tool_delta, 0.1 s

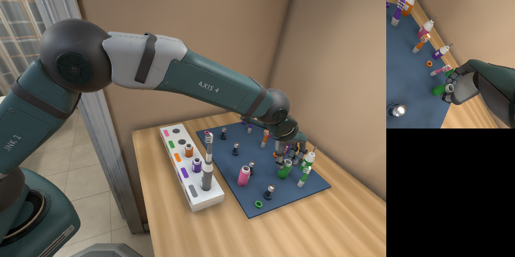R 283 415 386, 9 98 -17, 89 0 46, 27, tips 15 25 125, 22 67 126, 5 69 125. Base. Camera 485, 1 61 79, 100 -2 0

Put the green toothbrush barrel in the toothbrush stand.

R501500505500500500491t500505500i500493499m500495500 B500500500
